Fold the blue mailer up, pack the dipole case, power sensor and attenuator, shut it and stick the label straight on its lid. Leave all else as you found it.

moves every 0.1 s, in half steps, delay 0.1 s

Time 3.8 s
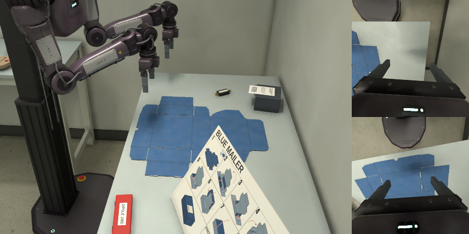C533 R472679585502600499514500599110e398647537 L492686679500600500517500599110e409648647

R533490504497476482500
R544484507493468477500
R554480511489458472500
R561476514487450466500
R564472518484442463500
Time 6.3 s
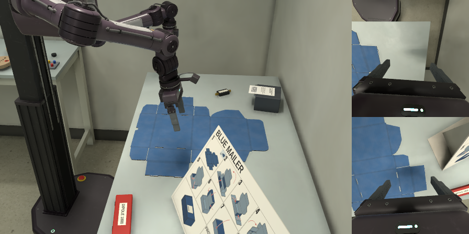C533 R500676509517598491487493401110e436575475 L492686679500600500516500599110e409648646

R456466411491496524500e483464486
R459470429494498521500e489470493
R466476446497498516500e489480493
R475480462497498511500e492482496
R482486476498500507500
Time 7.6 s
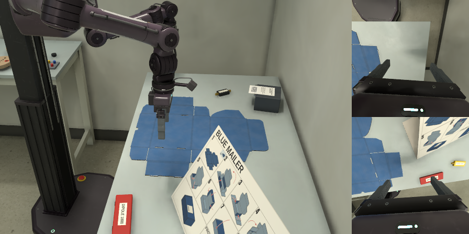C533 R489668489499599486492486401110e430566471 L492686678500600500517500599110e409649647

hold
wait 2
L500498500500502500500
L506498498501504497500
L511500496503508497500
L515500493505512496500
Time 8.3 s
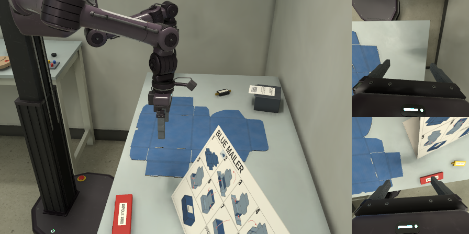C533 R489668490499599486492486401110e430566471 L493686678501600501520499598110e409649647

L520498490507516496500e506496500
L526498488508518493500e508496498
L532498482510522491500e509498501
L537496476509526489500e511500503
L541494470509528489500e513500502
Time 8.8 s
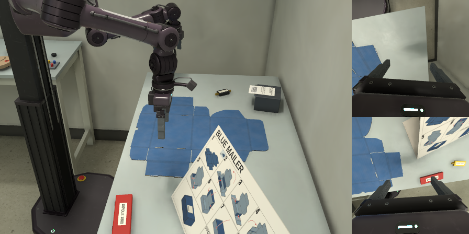C533 R489668490499599486492486401110e430566471 L501685673509599508538489592110e410648647

L544494461508532487500
L548494452508536485500
L550490440507540483500
L556482426506548479500e522496504
L570466409508562472500e531494513
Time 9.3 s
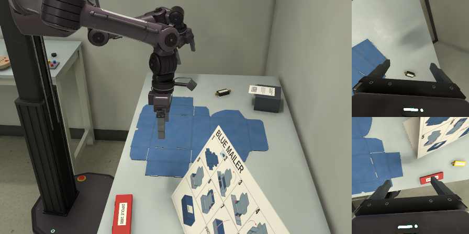C533 R489668490499599486492486401110e430566471 L516683658527596510566474570110e413648648

L584440388514578464500e540490534
L585416375520590458500e548484552
L568408374524594457500e553476563
L542416378529594459500e553468569
L514432385535594464500e552460574
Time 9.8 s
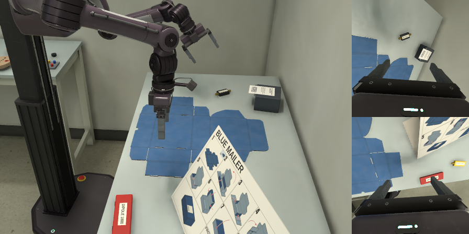C533 R489668489499599486492486401110e430566471 L535663624561579490579439494110e425642663

L488454395537594470500e551452576
L466478410537592476500e549444575
L453496431538584480500e545438570
L458502452534568483500e544434562
L475500472529548485500e545432549
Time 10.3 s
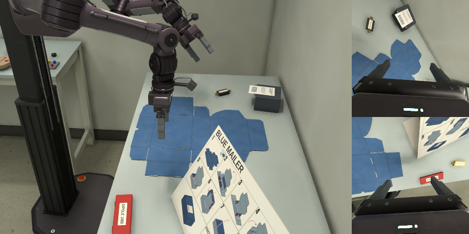C533 R489668490499599486492486401110e430566471 L528658602560573467530442425110e438627683

L489494485524536484500e545434538
L491496486519530488500e542438529
L483504478515530495500e545440515
L469512474514532504500e545444505
L461522481514532510500e542448500
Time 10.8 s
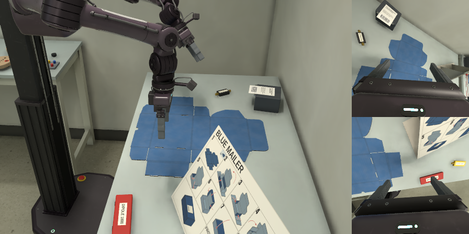C533 R489668490499599486492486401110e430566471 L523659596554575463499456410110e449610690

L460524494515530514500e541448496
L461526508517526516500e536448495
L463526524520522517500e531448499
L468524539518518517500e526448496
L471522549518514517500e521448500
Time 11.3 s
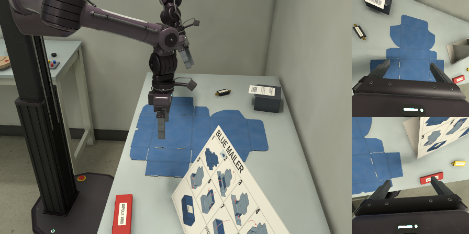C533 R489668489499599486492486401110e430566471 L513667599533588466483470406110e457595690

L474518556520510517500e518450498
L476514564520506517500e515452500
L479510567518502517500e512454498
L481506567517500516500e508460500
L481502567517498516500e508460498
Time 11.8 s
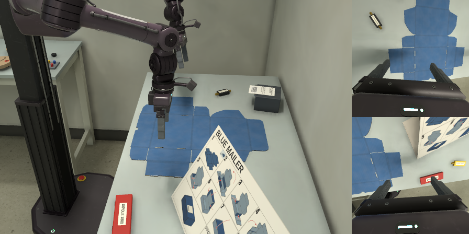C533 R489668490499599486492486401110e430566471 L507670617517597481482484403110e460582692

L483500566515496514500e503464501
L484498562514496512500e504468499
L484496557514496512500e505474496
L486494550512494511500e502478499
L486492544509494510500e501476497
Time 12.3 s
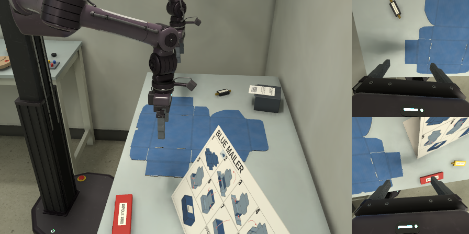C533 R489668490499599486492486401110e430566471 L504670633506600494488495401110e459573693

L489494539507496508500e501482497
L491494532506496506500e500486500
L491494524506496505500e505488494
L493494517e501494497
L495498510503498501500e503496497
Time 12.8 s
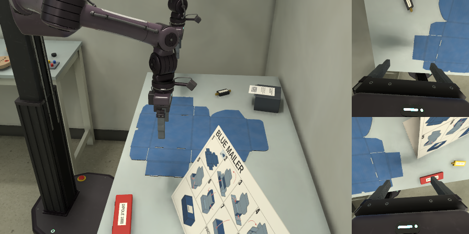C533 R489668490499599486492486401110e430566471 L502669641500600499491499400110e458569694

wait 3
L498498501
hold
hold
L496498501
L496496501
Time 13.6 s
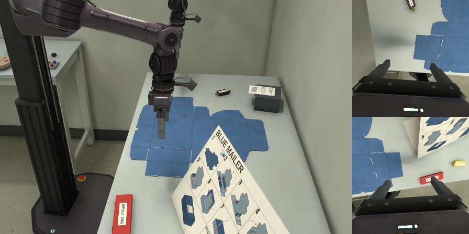C533 R489668490499599486492486401110e430566471 L501669642500600500492500400110e458569694

hold
L496498499
hold
hold
R497502499 L498502501
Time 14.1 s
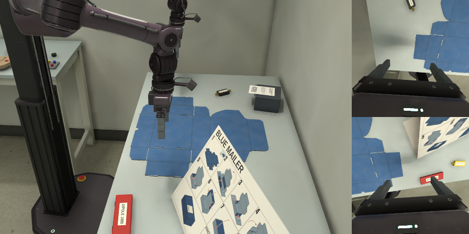C533 R489668490499599486492486401110e430566471 L501668642500600500492500400110e458569694

R497512499e506516505 L498512501e505512496
R498528501e506532505 L498528501e505530496
R498540501e508542504 L498540501e503542495
R498548501e508548506 L498550501e505546494
R498550501e508550504 L498550501e505546494
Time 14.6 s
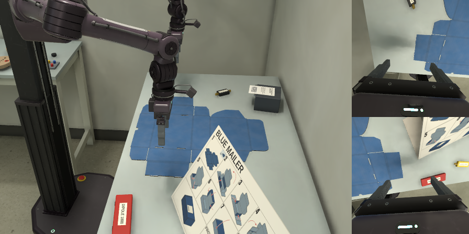C533 R489677490499599486492486401110e430575471 L501678642500600500492500400110e458577694

R498542501e506544505 L498542501e505542496
R496538501e506540505 L497538499e505540496
R496534501e506538505 L497534499e503538497
R496536501e506542505 L498536501e503540497
R498538501e505544503 L498538501e503544495
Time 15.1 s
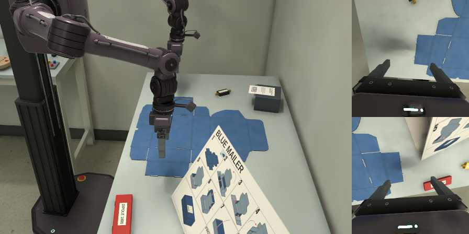C533 R489689490499599486492486401110e431586471 L501689642500600500492500400110e458589694

R497530499e503540503 L498530501e501540497
R497514499e506524505 L498514501
hold
hold
hold
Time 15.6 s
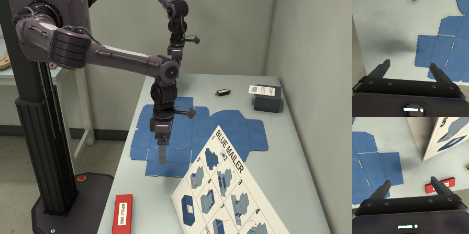C533 R489693490499599486492486401110e430591471 L501693642500600500492500400110e458594694

hold
R500504500502500499476 L497504499500500500476
R500516500504500499500 L497516499
R498530501506500500460 L499530498500500500460
R499536503508500500460 L501536496500500500460
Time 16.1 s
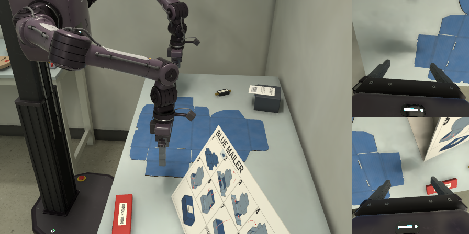C533 R489697490499599489492489401099e430593471 L501697642500600500492500400101e459595693

R499538503508500500460 L499538496500500500460
R498538501508500500460 L499538496499500498460
R499538503508500498460 L497538499499500498460
R499536503508500498460 L499536498500500500460
R501536502508500500460 L499536496500500500460
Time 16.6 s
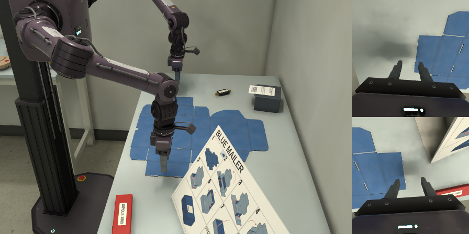C533 R490708490500600496492496400043e431599471 L502708641500600500492500400029e462600690

R501540502506500500460 L499540498500500500470
R499544503504500499472 L499542498
R498546501 L497546499
R498546501 L497548499
R498534501 L498536501
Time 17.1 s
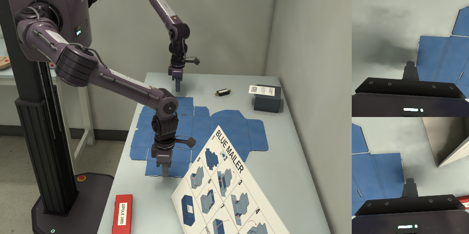C533 R490721490500600500492500400000e433606473 L502721640499600500492500400000e465606686

R496520501 L498520501
R496514501 L497512499
R498512501 L496512499
R498508501
hold
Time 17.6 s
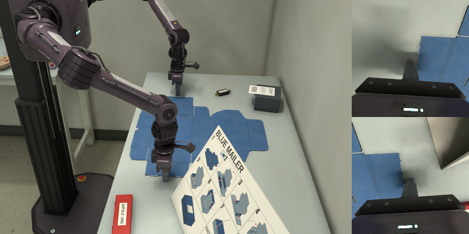C533 R490724491500600500492500400000e434608474 L502724640500600500492500400000e465608685

hold
R499508504 L497508497e506500492
R499506509 L498506492e507500489
R500504513 L498504488e507500489
R501502516 L497504484
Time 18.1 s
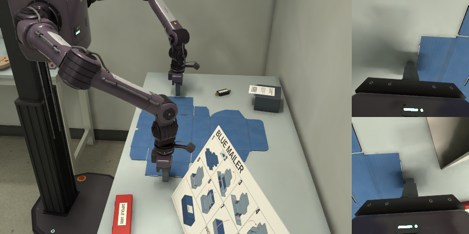C533 R490724491500600499492499400000e434608474 L502724640500600501492501400000e466607684

R502502520 L498502480
R501500516 L498500480
hold
hold
R497500505502500499500
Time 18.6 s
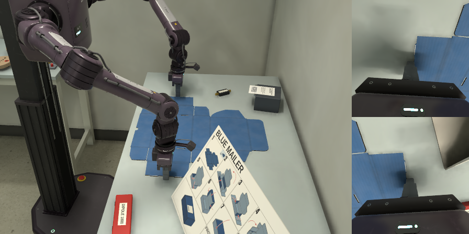C533 R490724493500600499492499400000e435608475 L502724637500600501492501400000e467607683

L497500497
R499498504 L497498497
R499488504 L496488495
R500474506e503482501 L496476495
R499468509 L498468492
R497468511 L496468489
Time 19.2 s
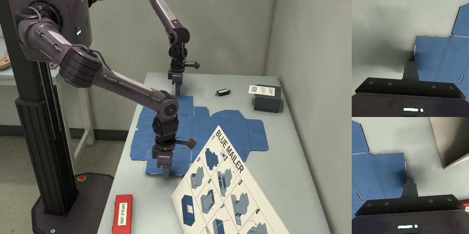C533 R491720493500600499492499400000e434605474 L502720637500600501492501400000e466605684

R498470515 L498470486
R502472518 L498470482
R501472523 L497472478
R501474525 L499474475
R502476527 L498476473
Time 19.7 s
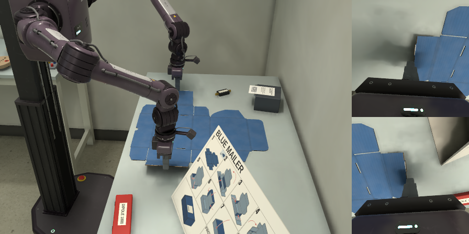C533 R491712496500600499492499400000e433601473 L501713634500600501492501400000e466602684

R501478529 L497476471
R501480529 L497480470
R501482525 L496482474
R499482503 L499482496
R505482482 L507482517
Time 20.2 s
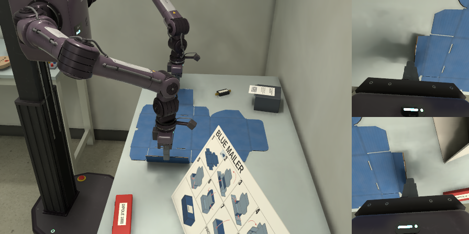C533 R491707500500600499492499400000e434599473 L501707630500600501492501400000e467600683

R546490494 L546490500
R589500518 L587500471
R610510531 L603510453
R608516531 L600516452
R577534532 L573532458
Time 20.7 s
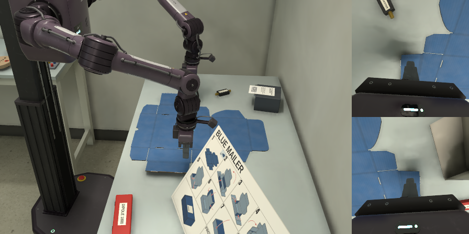C533 R514708504499600500492500400000e449604490 L523708622499600500492500400000e475603667

R543550531 L540550467
R516536518 L513538481
R502510506
hold
L498500501499500498500
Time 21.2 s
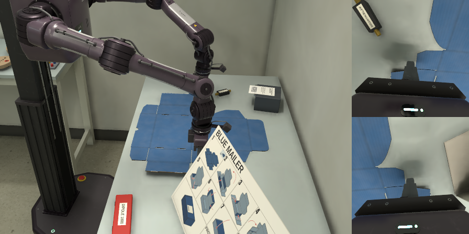C533 R521716508500600500492500400000e454611502 L529716618500600500492500400000e477608657

L498500501
hold
L498498501
hold
hold
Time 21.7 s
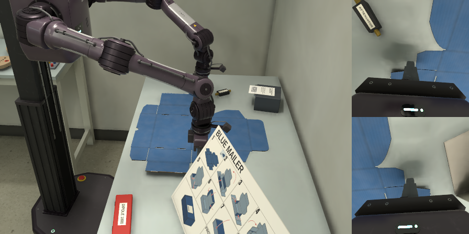C533 R521716508500600500492500400000e454611502 L529716617500600500492500400000e477608657

hold
R493498498
hold
hold
hold
R496512501 L497514499
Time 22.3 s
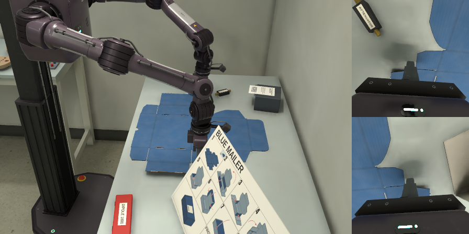C533 R520716508500600500492500400000e454610501 L529716617500600500492500400000e477608657

R497526503 L497528497
R497528503 L497528497
R496522501 L497520499
R496516501 L496518499
R495514504 L495514497
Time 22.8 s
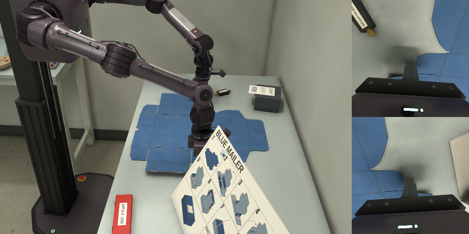C533 R521723508500600500492500400000e455616506 L529723617500600500492500400000e477613654

R494506506 L496508495
R493500511 L498502492
R495498512 L496500487
R498496513 L495498483
R496486508 L496488487
